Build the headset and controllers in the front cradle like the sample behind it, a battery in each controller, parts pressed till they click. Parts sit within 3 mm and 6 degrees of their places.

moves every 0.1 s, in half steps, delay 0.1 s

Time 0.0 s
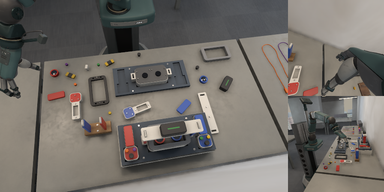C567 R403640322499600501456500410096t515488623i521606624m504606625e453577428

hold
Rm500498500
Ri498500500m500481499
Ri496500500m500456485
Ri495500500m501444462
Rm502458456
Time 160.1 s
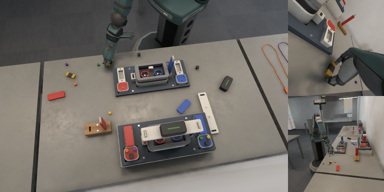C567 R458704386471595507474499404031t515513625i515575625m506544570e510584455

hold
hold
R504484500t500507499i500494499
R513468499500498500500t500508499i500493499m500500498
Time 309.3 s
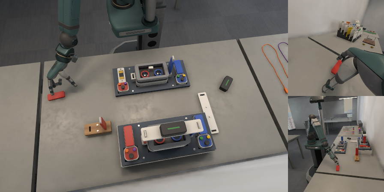C567 R405696339519582446408496462065t515492624i515601625m506543574e448587427

R438524488486524488500
R465514495491512494500
hold
hold
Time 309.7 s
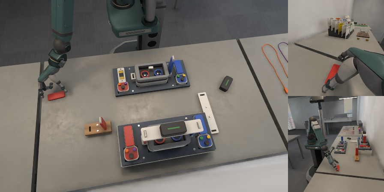C567 R396699337518577438404499472065t515492624i515601625m506543574e444591424

R499502502500500500500
R499504502
R499512502
R499524502
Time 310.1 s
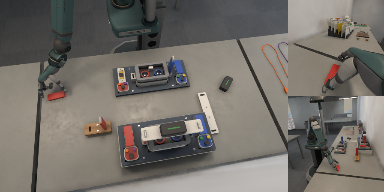C567 R396700337517577438404499472065t515492624i515601625m506543574e443592424

R500526500502500501500
R500520500
R500512500500500500500
R500504500
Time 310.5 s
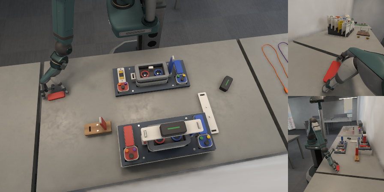C567 R396705337517577439404500472065t515492624i515601625m506543574e442594422

hold
hold
R500500500t500505500i500493500
R500502500
Ri500494500
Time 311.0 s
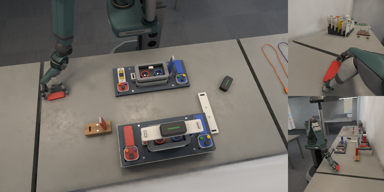C567 R396705337518577439404500472059t516495625i515595625m506543574e442594422

Rt499504500i500494500
Rt499506500i500493500
hold
Rt499503501i500497501
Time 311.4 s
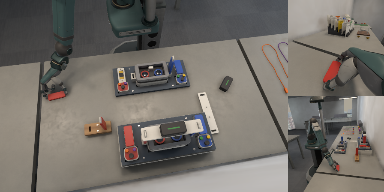C567 R396705337518577439404500472055t516497624i515591625m506543574e442594422

Rt499507501i500493501m500500498
Rt499512502i500489501m500500497
Ri500488500m500500497
R500502500502498501500t499510501i500490500m500500497
R498502499507494503500t499508501i500492501m500500497
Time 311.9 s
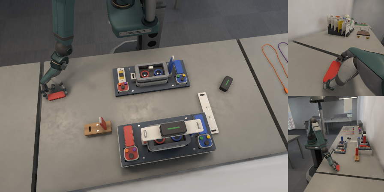C567 R396705337518577439404500472054t516498625i515590625m506544571e442594422

R499500497515490506500t499506500i500494500m500500497
R500500496521484506500t498505500i500495500m500500497
R500498494524480510500t498504500i500496500
R500498494526476511500
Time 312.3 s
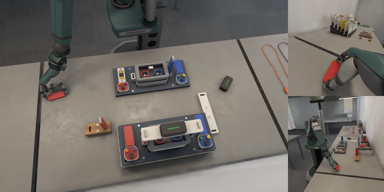C567 R396705337519584450407499464054t516497624i515590625m506544567e442593422

R500498494527474513500t498504501i500497501m500500501
R500500496524472514500t498503501m500500502
R502500494523472514500i501497500
R502500494522472515500m500500502
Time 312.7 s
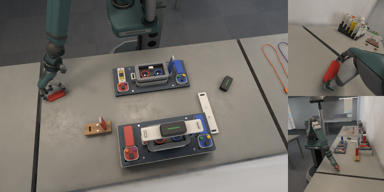C567 R396704336518594470415499447055t517497625i515591626m506544568e443594422

R502500494519470516500
R502500494519470516500t498503500i500498500
R502500496517470518500m500500501
R503500497515468517500
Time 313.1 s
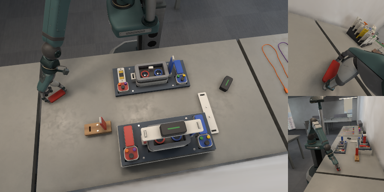C567 R396705336511599489431499428055t515497624i515591625m506544570e443594421

R504500495514468519500
R504500495512468518500t500503501
R503500497512468518500
R505500498511468520500
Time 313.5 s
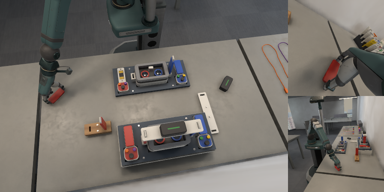C567 R397705336500600499447499415055t515497624i515591625m506544570e443595420

R505500498509468521500
R504500500509470521500
R504502500507470520500
R507502499506470522500
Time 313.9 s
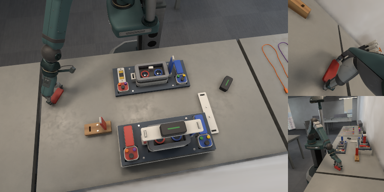C567 R397704336485599505468500405055t515497625i515591625m506544570e444595420

R506502500504472521500
R504502500502476520500
R504502500502480516500
R503502499501488509500
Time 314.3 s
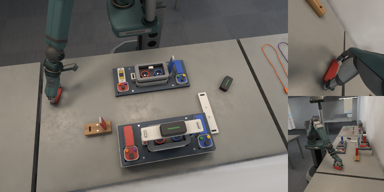C567 R397704336469595503487499401055t515497625i515591625m506544570e446594420

hold
hold
R511490505t501505501i500496501m500500501
R526478511t501509501i500492501m500500499
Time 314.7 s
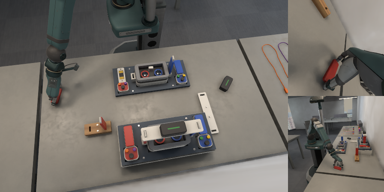C567 R397704336467594503491500400055t515497625i515591625m506544570e446593420

R553470517499498497500t501512501i500488501m500500497
R578470525499496493500
R601468533499494491500m500500497
R616468539499492491500m500500497
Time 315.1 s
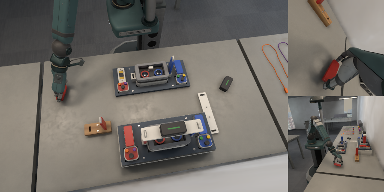C567 R410699340469595501493499400053t516498625i515590626m506544568e454585427

R625470542500492489500
R627474543500490489500m500500497
R630476542500488489500
R632478543500488489500
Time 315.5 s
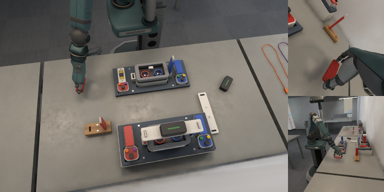C567 R439692350476597498501498400053t516498625i515590626m506544564e465576438

R632480541503486488500m500501499
R632484541503484488500
R625490538502484490500
R611498535502486490500
